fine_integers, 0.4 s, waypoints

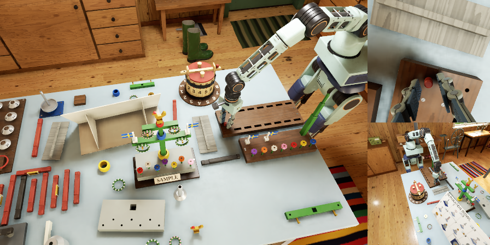R 618 143 24, 0 1 -100, 50 -87 -1, 33. Base. Camera 973 871 1108, -11 -57 -81, -98 19 0
61806,14274,2361,-30274,-8125,-71,3252,0,0,0

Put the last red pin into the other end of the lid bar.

61811,14250,2374,-30266,-8130,-74,0,1,-2,0
